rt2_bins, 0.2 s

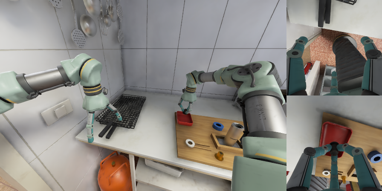R 490 -562 102, 0 0 -100, -82 -57 0, 16, tips 0 -16 146, 14 8 146, -14 8 145. L 482 -16 203, 0 0 -100, 0 -100 0, 142, tips 0 82 147, 71 -41 147, -71 -41 147. Base. Camera 109 -43 500, 81 -39 -44, -43 -90 0

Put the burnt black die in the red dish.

0 128 129 110 128 128 128 252 128 128 128 128 128 128 128 128 128 128 128 128 128 128 128 0 128 128 128 128 128 128 128 128 128 128 128 128
